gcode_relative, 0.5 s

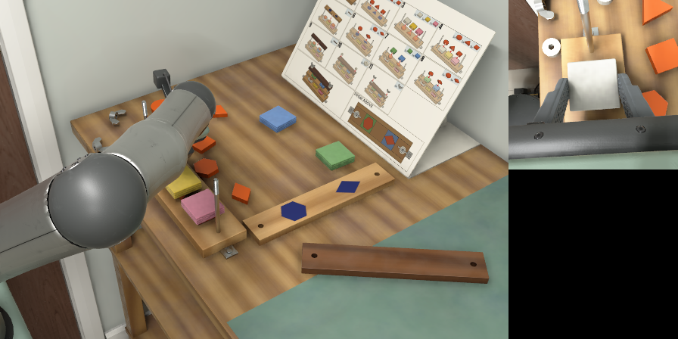R 470 140 878, 0 59 -81, 100 0 0, 55. Camera 90 -766 1662, 41 64 -65, 84 -54 0

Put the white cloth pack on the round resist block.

G91 G1 X-0.6 Y-0.2 Z-7.1 A0.0 B0.0 C0.0 S45.1
